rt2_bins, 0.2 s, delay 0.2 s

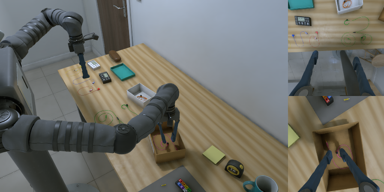R 633 -248 52, -6 -20 -98, -97 26 1, 27. L 368 193 282, 0 0 -100, -10 -100 0, 124. Camera 259 -847 917, 30 70 -64, 91 -42 -4

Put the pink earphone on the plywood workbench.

0 128 128 120 128 128 128 199 128 128 128 128 128 128 0
